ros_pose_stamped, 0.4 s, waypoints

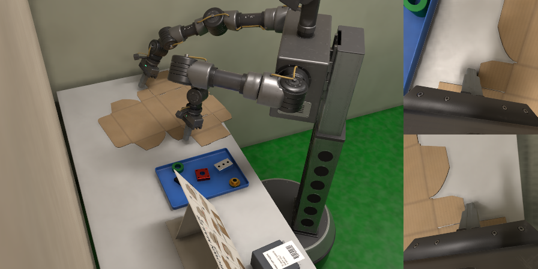R 783 -173 23, 38 32 -87, 69 -72 4, 0. L 473 136 22, 18 25 -95, 72 -69 -5, 0. Base. Camera 86 1541 1370, 16 -72 -68, -97 -23 1
right_pose: {position: {x: 0.7829, y: -0.1735, z: 0.0234}, orientation: {x: -0.895, y: -0.366, z: -0.244, w: 0.080}}
right_gripper: {position: 0.0000}
left_pose: {position: {x: 0.4730, y: 0.1362, z: 0.0215}, orientation: {x: -0.911, y: -0.382, z: -0.133, w: 0.082}}
left_gripper: {position: 0.0000}
base: {forward: 0.0000, left: 0.0000, turn_left: 0.000}

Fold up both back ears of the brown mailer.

right_pose: {position: {x: 0.7824, y: -0.1734, z: 0.0084}, orientation: {x: -0.896, y: -0.365, z: -0.241, w: 0.077}}
left_pose: {position: {x: 0.4721, y: 0.1348, z: 0.0077}, orientation: {x: -0.911, y: -0.382, z: -0.134, w: 0.083}}
left_gripper: {position: 0.0003}
base: {forward: 0.0000, left: 0.0000, turn_left: 0.001}
